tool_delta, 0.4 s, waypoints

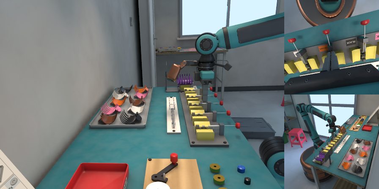R 247 298 880, 0 100 0, -10 0 -99, 1. Camera 365, -2 29 96, 100 5 0

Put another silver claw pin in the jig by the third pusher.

R500500513500500500499
